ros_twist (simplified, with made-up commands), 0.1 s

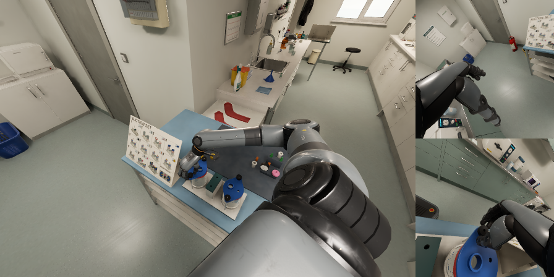R 484 -230 169, 1 0 -100, 11 99 0, 29, tips 17 24 124, 25 69 125, 6 69 125, -13 40 67. L 371 481 601, 0 0 -100, -100 0 0, 96, tips 17 13 122, 29 -106 123, 6 -107 125, -18 -107 121. Base. Head -38 45. Camera 114 -50 825, 56 -44 -71, -62 -79 0

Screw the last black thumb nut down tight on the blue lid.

right_twist: {linear: {x: 0.008, y: 0.007, z: 0.001}, angular: {x: 0.01, y: 0.00, z: -0.32}}
right_gripper: {position: 0.019}
right_thumb: {thumb_x: 0.000, thumb_y: 0.015, thumb_z: 0.000}
right_index: {index_x: -0.003, index_y: -0.041, index_z: 0.001}
right_middle: {middle_x: 0.000, middle_y: -0.019, middle_z: 0.000}
right_ring: {ring_x: 0.000, ring_y: 0.000, ring_z: 0.000}
left_twist: {linear: {x: 0.000, y: 0.000, z: 0.000}, angular: {x: 0.00, y: 0.00, z: 0.00}}
left_gripper: {position: 0.096}
left_thumb: {thumb_x: 0.000, thumb_y: 0.000, thumb_z: 0.000}
left_index: {index_x: 0.000, index_y: 0.000, index_z: 0.000}
left_middle: {middle_x: 0.000, middle_y: 0.000, middle_z: 0.000}
left_ring: {ring_x: 0.000, ring_y: 0.000, ring_z: 0.000}
cmd_vel: {linear: {x: 0.000, y: 0.000}, angular: {z: 0.00}}
head: {pan: 0.00, tilt: 0.00}
